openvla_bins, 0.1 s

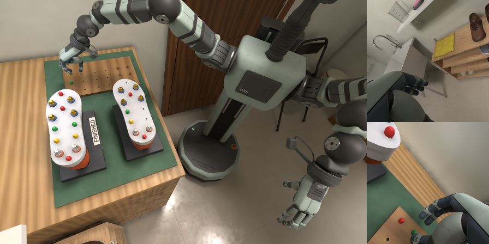R -441 -211 752, -15 52 84, -94 20 -29, 24, tips 12 21 104, 20 58 106, 5 58 105, -8 34 56. L 272 214 496, -15 51 84, 38 -76 53, 81, tips 13 10 103, 18 -89 104, 3 -89 105, -11 -90 102. Base. Camera 737, 15 -52 -84

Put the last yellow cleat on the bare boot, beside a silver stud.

114 122 141 127 131 134 76 128 128 128 128 128 128 128 128 128 128 128 128 128 128 128 128 128 128 255 128 128 128 128 128 128 128 128 128 128 128 128 128 128 128
